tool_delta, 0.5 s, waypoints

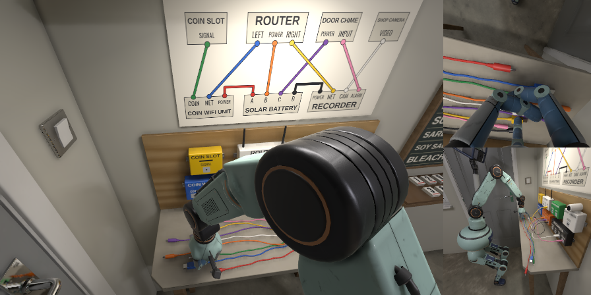R -47 651 320, -1 100 1, -99 -1 14, 75, tips 0 29 101, -13 -8 120, -79 48 141. Base. Head -8 34. Camera 1428, 0 56 83, 100 0 0

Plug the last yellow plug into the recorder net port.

R488504501501502500497t500499501i498499498m506498503 B500500500 E500501
